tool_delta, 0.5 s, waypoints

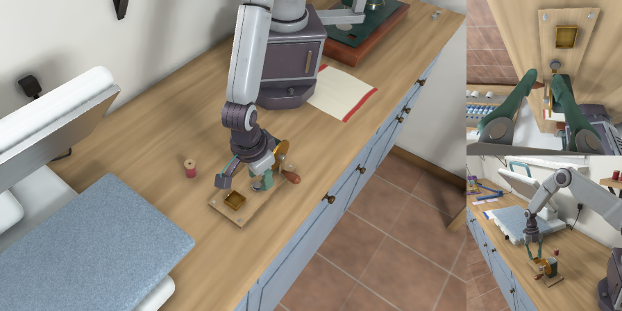R 59 609 462, 23 96 16, -56 0 83, 27. Camera 1569, 0 76 65, 100 0 0

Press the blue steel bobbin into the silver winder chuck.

R499498471500500500500
